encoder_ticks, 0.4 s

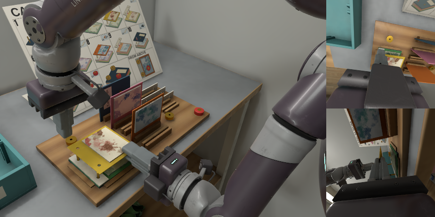R joints -62 58 56 40 74 -82 -115, 476 145 63, 98 -17 -1, -1 2 -100, 4. L joints 1 45 18 64 2 45 -14, 601 197 99, 15 -2 -99, -20 -98 -1, 0. Torso joints 680. Base. Camera 252 455 450, 37 -72 -59, -87 -50 7
1338,2707,2680,2500,2893,1117,743,4,2063,2557,2258,2773,2070,2555,1890,0,680,0,0,2048

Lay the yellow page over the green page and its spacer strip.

1347,2723,2669,2491,2888,1122,737,0,2063,2558,2258,2773,2071,2556,1889,0,680,0,0,2048
